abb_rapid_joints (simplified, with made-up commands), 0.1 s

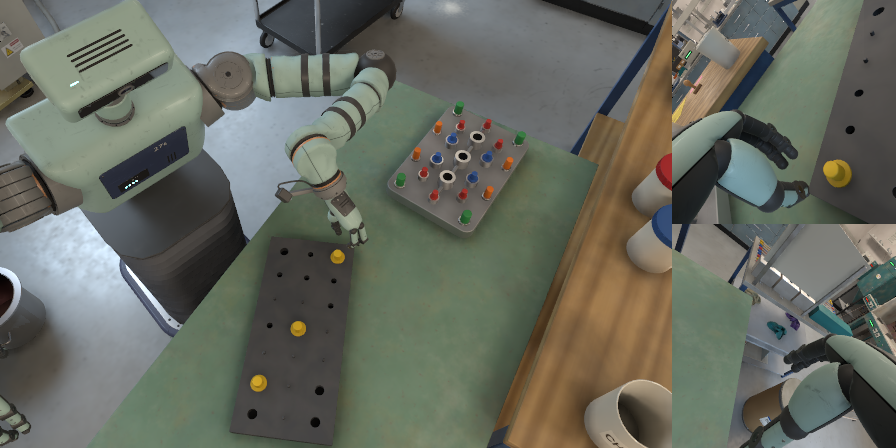R joints 154 95 -91 103 -124 117 -169, 508 -325 334, 0 0 -100, 98 -21 0, 81, tips 13 -10 103, 18 89 104, 3 90 105. L joints 83 76 -46 130 99 -113 115, 524 204 84, 0 1 -100, -99 -11 0, 22, tips 12 -22 104, 20 -57 106, 5 -57 105. Torso joints 102. Base. Camera 845 -125 908, -37 35 -86, 68 74 1
T_ROB_R: MoveAbsJ [153.7,94.9,-91.4,103.4,-123.6,116.9,-169.3], v10, fine, tool0;
T_ROB_R: g_MoveTo 80.6;
T_ROB_R: Set_thumb [12.7,-10.3,103.3];
T_ROB_R: Set_index [17.8,89.0,104.3];
T_ROB_R: Set_middle [3.4,89.6,105.3];
T_ROB_L: MoveAbsJ [83.4,75.5,-46.4,130.4,99.4,-113.2,114.7], v10, fine, tool0;
T_ROB_L: g_MoveTo 22.3;
T_ROB_L: Set_thumb [12.2,-21.7,104.2];
T_ROB_L: Set_index [20.4,-56.7,105.5];
T_ROB_L: Set_middle [5.2,-56.5,105.2];
Set_torso [102.1];
Set_base [0.0,0.0,0.0];

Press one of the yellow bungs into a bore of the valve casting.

T_ROB_R: Set_thumb [12.6,-10.3,103.3];
T_ROB_L: MoveAbsJ [82.9,72.3,-47.7,130.2,96.9,-112.6,114.3], v200, fine, tool0;
T_ROB_L: g_MoveTo 22.6;
T_ROB_L: Set_thumb [12.3,-21.4,104.2];
T_ROB_L: Set_index [20.4,-56.8,105.5];
T_ROB_L: Set_middle [5.2,-56.6,105.2];
Set_base [0.1,0.1,0.0];
